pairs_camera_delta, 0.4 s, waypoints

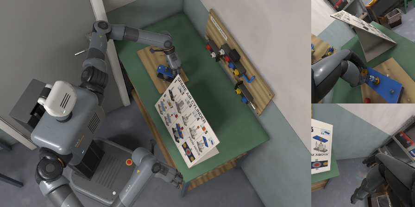R 57 320 1442, 4 40 91, 91 36 -20, 96, tips 17 -13 122, 29 106 124, 6 107 125, -18 107 121. L 100 -189 1870, 5 40 92, -54 -76 36, 16, tips 16 -31 123, 25 -64 125, 6 -62 124, -13 -41 58. Camera 1745, -4 -40 -91

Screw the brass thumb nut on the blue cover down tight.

R: position x=+0 y=+0 z=+0 | L: position x=+1 y=+0 z=+1 rotation rx=+1.8 ry=+17.5 rz=+39.9 grip=-15 thumb thumb_x=+2 thumb_y=-7 thumb_z=-2 index index_x=-1 index_y=+7 index_z=-2 middle middle_x=+0 middle_y=+4 middle_z=-2 ring ring_x=+0 ring_y=-1 ring_z=-1
